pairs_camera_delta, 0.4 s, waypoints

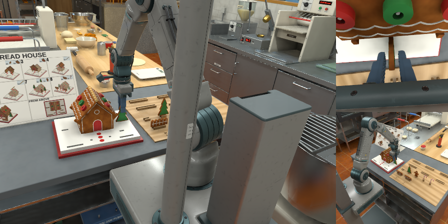R -196 -16 1121, -8 88 46, -45 -44 78, 20. Base. Camera 603, 8 -89 -46

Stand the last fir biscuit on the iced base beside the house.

position x=+36 y=-57 z=-11 rotation rx=-0.2 ry=-0.2 rz=+0.3 | base forward=+0 left=+0 turn_left=+0.0
